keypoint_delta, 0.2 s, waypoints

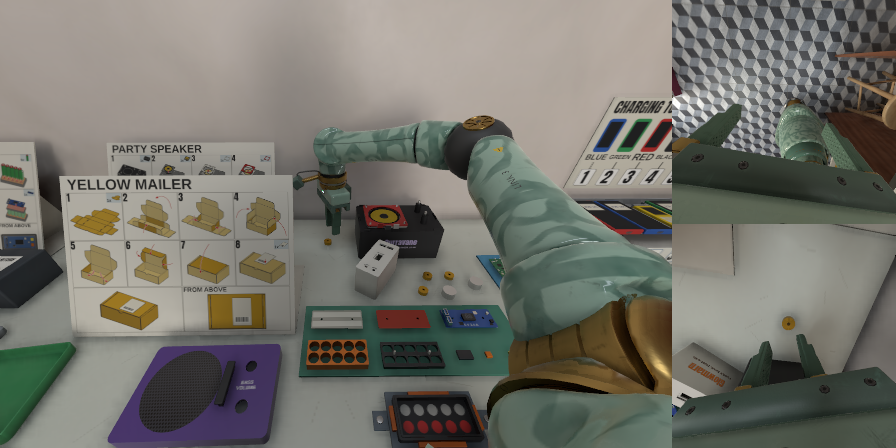R -8 377 550, 0 100 -1, -37 1 93, 34. L -425 306 -338, 0 100 1, 20 -1 98, 110. Base. Head -44 34. Camera 1263, 0 56 83, 100 0 0

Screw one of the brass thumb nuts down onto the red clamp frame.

R490522503499500503496499502 L500500500 B500500500
